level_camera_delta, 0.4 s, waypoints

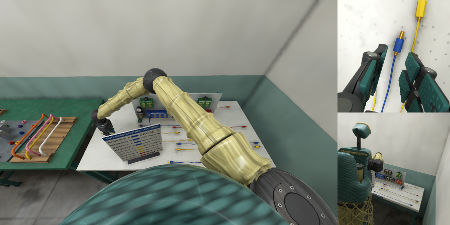R -474 797 471, -6 100 1, 17 0 99, 30. Base. Head -16 49. Camera 871, 0 75 66, 100 0 0

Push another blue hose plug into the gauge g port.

R501552503501499500493 B500500500
